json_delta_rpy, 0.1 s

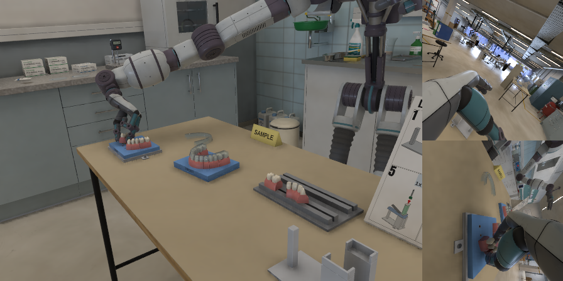R 711 -663 53, 59 26 -76, -39 92 1, 10, tips 22 36 153, 23 78 155, 9 56 78. L 715 220 463, 43 -81 -40, -89 -45 -5, 119, tips 21 13 152, 30 -130 154, 6 -130 154. Camera 1411 376 449, -71 -61 -34, -64 77 -6

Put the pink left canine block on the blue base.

{"right": {"position": {"x": 0.0, "y": 0.0, "z": -4.0}, "grip": 0.00}}
